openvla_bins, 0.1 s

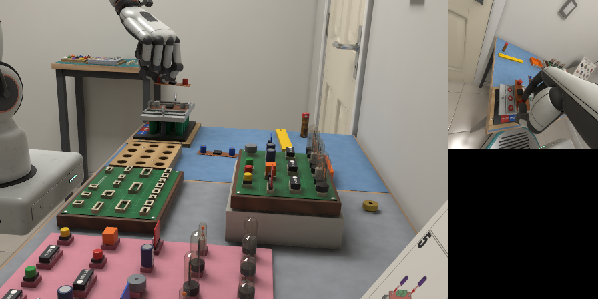R -168 -170 1208, -3 96 29, 82 19 -53, 0, tips 25 51 154, 26 79 157, 9 64 89, -15 61 79, -31 59 72. Base. Camera 338, 4 -95 -31

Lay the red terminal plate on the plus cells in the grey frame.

128 134 130 129 128 128 0 128 128 128 128 128 128 128 128 128 128 128 128 128 128 128 128 128 128
